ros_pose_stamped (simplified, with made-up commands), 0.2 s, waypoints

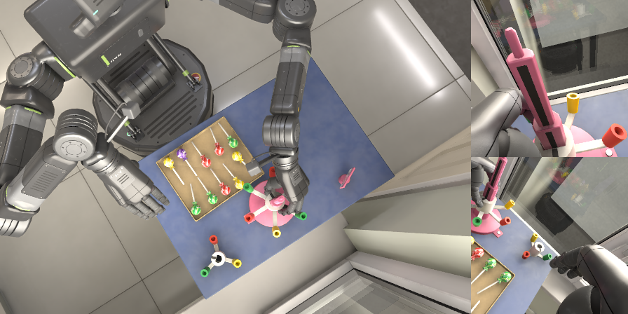R 470 -183 1029, 0 0 -100, 100 0 0, 96, tips 15 -12 123, 21 106 124, 4 106 125, -13 107 122, -28 104 102. L 690 21 885, 1 -41 -91, -100 -2 0, 40, tips 16 -19 124, 24 -74 125, 6 -74 125, -10 -43 56, -22 -42 51. Camera 667 -87 1899, -13 10 -99, 67 74 -1
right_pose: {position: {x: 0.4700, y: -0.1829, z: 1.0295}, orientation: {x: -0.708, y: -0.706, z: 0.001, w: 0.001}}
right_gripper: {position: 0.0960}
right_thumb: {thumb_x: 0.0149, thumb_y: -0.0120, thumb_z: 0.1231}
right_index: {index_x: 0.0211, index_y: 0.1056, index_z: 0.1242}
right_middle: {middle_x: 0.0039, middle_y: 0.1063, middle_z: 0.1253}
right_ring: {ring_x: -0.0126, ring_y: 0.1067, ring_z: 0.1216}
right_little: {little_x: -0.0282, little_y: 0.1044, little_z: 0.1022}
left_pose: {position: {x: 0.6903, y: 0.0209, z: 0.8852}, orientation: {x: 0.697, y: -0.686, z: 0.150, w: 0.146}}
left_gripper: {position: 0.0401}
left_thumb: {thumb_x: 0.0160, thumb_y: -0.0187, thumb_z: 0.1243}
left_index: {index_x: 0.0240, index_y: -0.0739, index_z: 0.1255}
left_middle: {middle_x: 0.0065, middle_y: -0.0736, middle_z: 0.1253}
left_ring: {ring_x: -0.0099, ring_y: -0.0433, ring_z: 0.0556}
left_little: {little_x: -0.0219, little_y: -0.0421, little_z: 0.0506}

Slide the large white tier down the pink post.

right_pose: {position: {x: 0.4701, y: -0.1830, z: 1.0294}, orientation: {x: -0.708, y: -0.706, z: 0.001, w: 0.001}}
left_pose: {position: {x: 0.6896, y: 0.0213, z: 0.8851}, orientation: {x: 0.697, y: -0.686, z: 0.150, w: 0.146}}
left_gripper: {position: 0.0263}
left_thumb: {thumb_x: 0.0154, thumb_y: -0.0242, thumb_z: 0.1233}
left_index: {index_x: 0.0235, index_y: -0.0704, index_z: 0.1250}
left_middle: {middle_x: 0.0065, middle_y: -0.0707, middle_z: 0.1248}
left_ring: {ring_x: -0.0101, ring_y: -0.0435, ring_z: 0.0554}
left_little: {little_x: -0.0215, little_y: -0.0421, little_z: 0.0505}
